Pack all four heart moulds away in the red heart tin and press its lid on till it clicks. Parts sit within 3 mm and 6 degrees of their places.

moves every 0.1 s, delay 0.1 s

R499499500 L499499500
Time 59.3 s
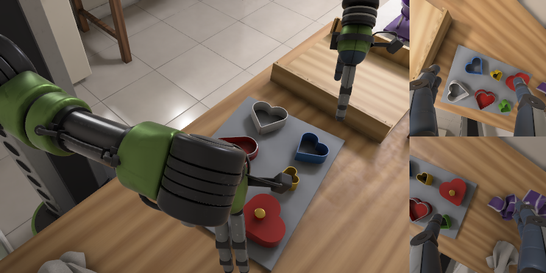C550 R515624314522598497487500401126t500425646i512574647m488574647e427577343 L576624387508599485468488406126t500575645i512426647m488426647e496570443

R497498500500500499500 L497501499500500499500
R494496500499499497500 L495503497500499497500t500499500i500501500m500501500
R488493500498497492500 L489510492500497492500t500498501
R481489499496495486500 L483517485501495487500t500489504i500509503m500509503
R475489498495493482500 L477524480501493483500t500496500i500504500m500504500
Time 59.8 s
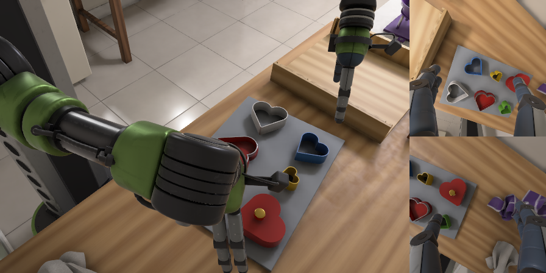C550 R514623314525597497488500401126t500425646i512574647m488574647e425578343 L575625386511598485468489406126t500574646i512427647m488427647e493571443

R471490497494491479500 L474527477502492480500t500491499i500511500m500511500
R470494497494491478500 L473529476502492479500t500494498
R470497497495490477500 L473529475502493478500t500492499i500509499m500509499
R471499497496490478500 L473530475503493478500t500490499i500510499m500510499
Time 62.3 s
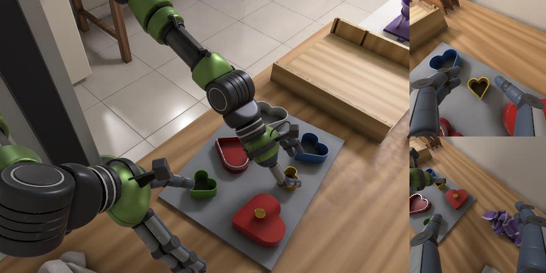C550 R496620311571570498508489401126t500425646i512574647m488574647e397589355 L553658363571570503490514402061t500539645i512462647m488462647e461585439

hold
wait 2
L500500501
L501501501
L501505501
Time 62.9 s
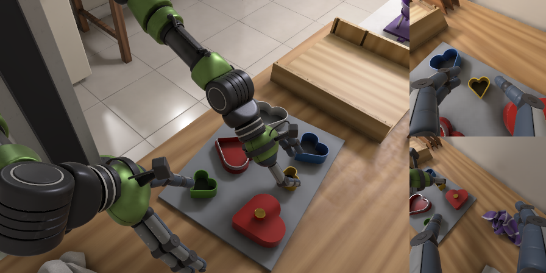C550 R496620311571570498508489401126t500425646i512574647m488574647e396589356 L553658363571570503490514402061t500539645i512462647m488462647e461586440

L500509501
L499513501
L499515501t500497500i500503500m500503500
L499515501t500496500
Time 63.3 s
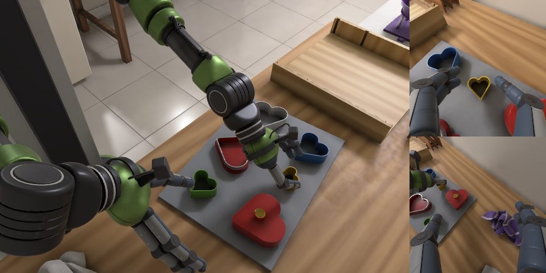C550 R496620311571570498508489401126t500425646i512574647m488574647e396589356 L553660363572570503490514402061t500539645i512462647m488462647e462585439

L499512500t500497500i500503500m500503500
L499509500t500499500i500501500m500501500
Lt500496499i500504499m500504499
L499503501t500497500i500504500m500504500
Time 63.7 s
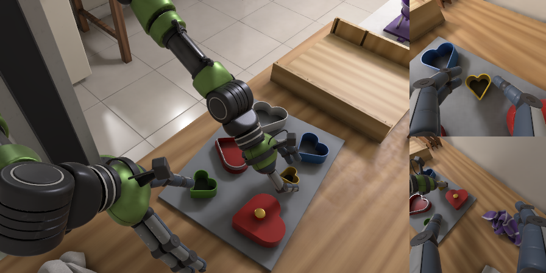C550 R496620311571570498508489401126t500425646i512574647m488574647e396589356 L553665363572570503490514402055t500536645i512464647m488464647e463584437

Lt500497500i500503500m500503500
hold
Lt500497500i500502500m500502500
Li500503500m500503500
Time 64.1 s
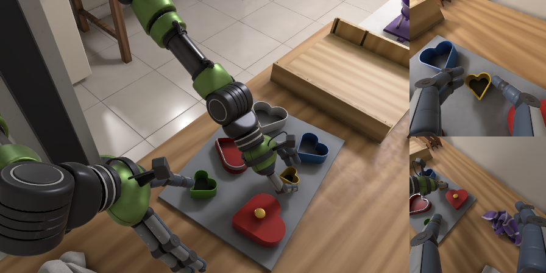C550 R496620311571570498508489401126t500425646i512574647m488574647e396589356 L553666363571570503490514402048t500533645i512468647m488468647e464584436

Lt500495500i500505500m500505500
Lt500497500i500502500m500502500
Lt500495499i500503499m500505499
Lt500493498i500504499m500507498
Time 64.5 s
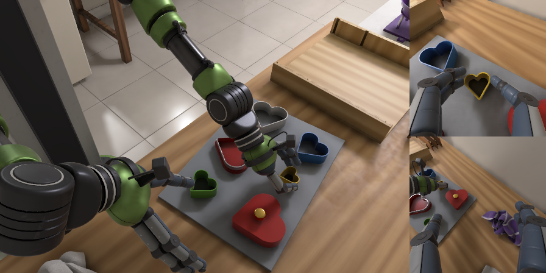C550 R496620311571570498508489401126t500425646i512574647m488574647e396589356 L553666363571570503490514402044t500531645i512471647m488469647e464584436

Lt500493498
Lt500492498i500505499m500509498
Lm500510498
Lt500493499
Lm500511498
hold
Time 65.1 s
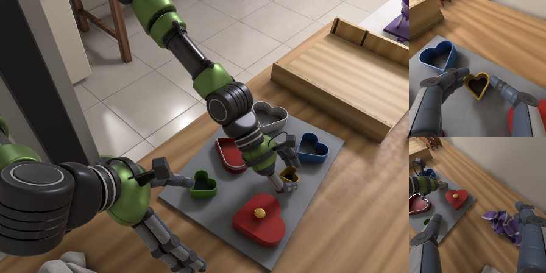C550 R496620311571570498508489401126t500425646i512574647m488574647e396589356 L553666363571570503490514402039t500529645i512477645m488469647e464584436

hold
L499494501
L499488501
L499475502500501500500
L497466503500502500500
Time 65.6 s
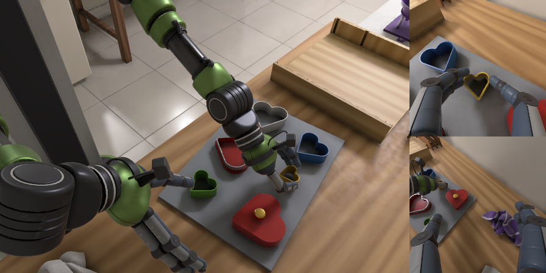C550 R496620311571570498508489401126t500425646i512574647m488574647e396589356 L553664363571570503490514402038t500529645i512478645m488469647e463584437

L490466508500506500500
L481473514500511500500
L473484520500516500500
L469491523500520500500
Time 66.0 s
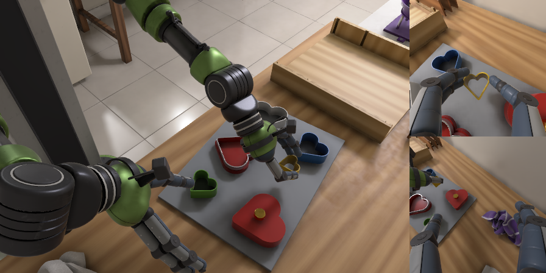C550 R496620311571570498508490401126t500425646i512574647m488574647e396589356 L551655365571570499485514402038t500529645i512478645m488469647e458587444

L467496525500522500500
L465498525500522499500
L465499525500522499500
L465499524499522500500
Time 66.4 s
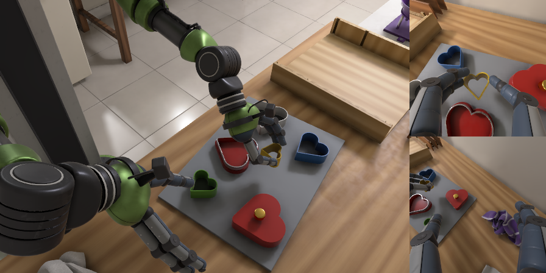C550 R496620311571570498508489401126t500425646i512574647m488574647e397589355 L541653372569570484464515408038t500529645i512478645m488469647e448590455

L465499524499523500500
L465499524499523500500
L467502523500521500500
L472505520500518500500
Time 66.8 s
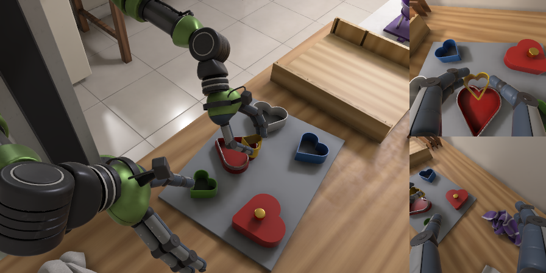C550 R496620311571570498508489401126t500425646i512574647m488574647e397589355 L530653379563570467442514419038t500529645i512478645m488469647e439591464

L480509514500513500500
L488511509
L494509504
L498506502
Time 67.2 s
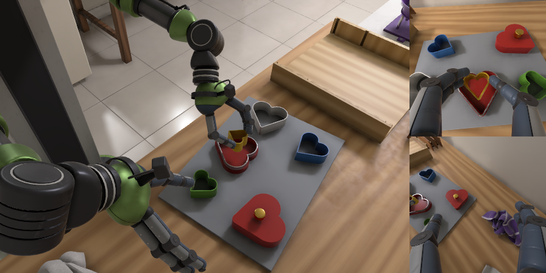C550 R496620311571570498508489401126t500425646i512574647m488574647e397589355 L522655384557570457430514430038t500529645i512478645m488469647e434591467

L499503501
hold
hold
hold
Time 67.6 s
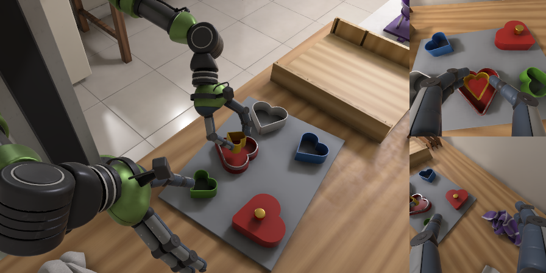C550 R496620311571570498508489401126t500425646i512574647m488574647e397589355 L522657384557570457429514431038t500529645i512478645m488469647e434591467

L499500500501501500500
L500501500502501500500
L500505500
L500509501
L499513501
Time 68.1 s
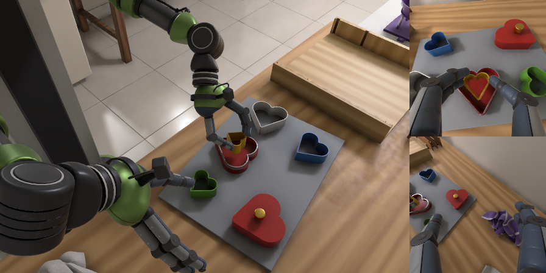C550 R496620311571570498508489401126t500425646i512574647m488574647e397589355 L522658384556571457429515431038t500529645i512478645m488469647e435591467

L499515501
L499515501
L499512501
L499509501
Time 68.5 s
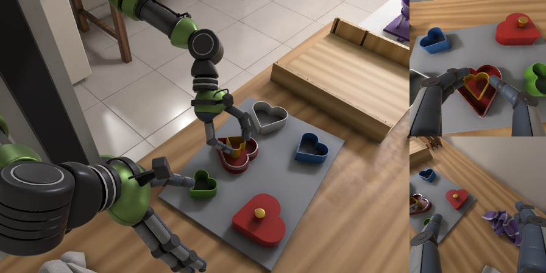C550 R496620311571570498508489401126t500425646i512574647m488574647e397589355 L522662384556571457429515431038t500529645i512478645m488469647e436591466

hold
hold
hold
hold
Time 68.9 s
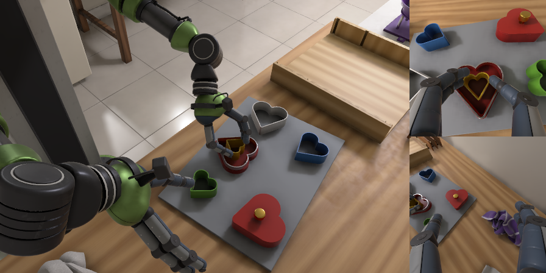C550 R496620311571570498508489401126t500425646i512574647m488574647e397589355 L522665384556571457429515431038t500529645i512478645m488469647e436591466

Lt500497499m500506499
Lt500501500m500501500
Lt500502500i500498500m500498500
Lt500502500i500497500m500497500
Lt500503500i500495500m500496500
Lt500503500
